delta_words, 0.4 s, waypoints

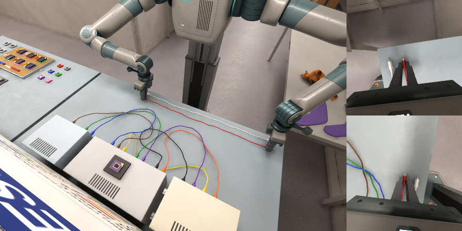R -183 715 710, -16 98 8, 45 0 89, 12. L 488 715 362, 15 98 -8, -46 0 -89, 12. Base. Camera 729, 1 78 62, 100 -1 0

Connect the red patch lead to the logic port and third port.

R right 10 up 60 near 34 tipnear 1 ccw 10 close 12 L left 21 up 53 near 16 cw 9 close 12 B500500500
